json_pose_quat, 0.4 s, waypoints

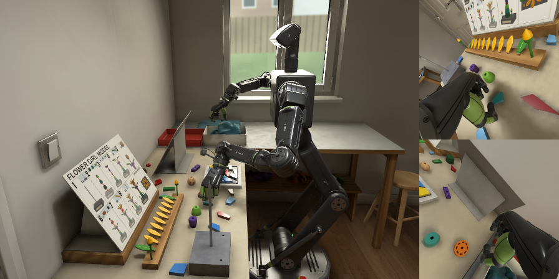R 396 -298 966, 1 0 -100, 95 32 1, 21, tips 16 21 107, 17 72 108, 6 43 74, -10 40 66, -22 39 60. L 383 356 801, 0 0 -100, -47 -88 0, 15, tips 17 -26 106, 17 -68 108, 7 -44 74, -10 -40 66, -22 -39 60. Base. Camera 249 1473 1438, 11 -94 -31, -99 -11 -2
{"right": {"position": [0.396, -0.298, 0.966], "rotation": [0.002, 0.584, 0.812, 0.004], "gripper": 0.021, "thumb": [0.016, 0.021, 0.107], "index": [0.017, 0.072, 0.108], "middle": [0.006, 0.043, 0.074], "ring": [-0.010, 0.040, 0.066], "little": [-0.022, 0.039, 0.060]}, "left": {"position": [0.383, 0.356, 0.801], "rotation": [0.000, 0.970, -0.243, -0.001], "gripper": 0.015, "thumb": [0.017, -0.026, 0.106], "index": [0.017, -0.068, 0.108], "middle": [0.007, -0.044, 0.074], "ring": [-0.010, -0.040, 0.066], "little": [-0.022, -0.039, 0.060]}, "base": [0.000, 0.000, 0.000]}

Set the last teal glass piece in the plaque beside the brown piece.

{"right": {"gripper": 0.022, "thumb": [0.017, 0.021, 0.107], "ring": [-0.010, 0.040, 0.065], "little": [-0.021, 0.039, 0.059]}, "left": {"position": [0.390, 0.349, 0.771], "rotation": [0.003, 0.968, -0.253, 0.001], "thumb": [0.017, -0.025, 0.106], "little": [-0.021, -0.039, 0.059]}}
